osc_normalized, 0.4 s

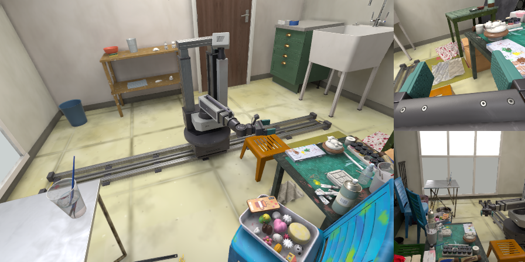R 561 253 105, 27 96 7, 96 -27 0, 94. Base. Camera 1428 -420 797, -81 18 -56, 27 96 -8

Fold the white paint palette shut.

[-0.016, -0.007, 0.003, 0.001, 0.004, -0.010, -1.00, 0.000, 0.000, 0.000]
